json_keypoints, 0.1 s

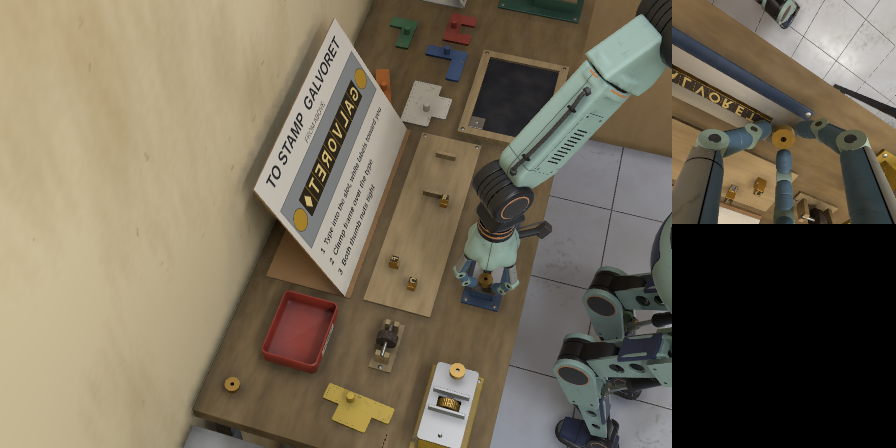R 292 313 55, -1 0 -100, -21 98 0, 32, tips 0 -24 147, 21 12 146, -21 12 146. Base. Camera 90 1174 1422, 29 -50 -81, -88 -48 -2
{"arm": {"points": [292.9, 313.8, 175.0, 297.1, 288.1, 55.0, 286.2, 338.7, 54.9], "thumb": [0.0, -24.2, 146.8], "index": [20.6, 11.8, 146.3], "middle": [-20.6, 11.7, 146.4]}, "base": [0.0, 0.0, 0.000]}

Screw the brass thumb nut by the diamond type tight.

{"arm": {"points": [292.5, 314.2, 174.9, 309.1, 294.0, 54.9, 274.2, 332.5, 54.9], "index": [20.7, 11.8, 146.2], "middle": [-20.7, 11.8, 146.3]}}
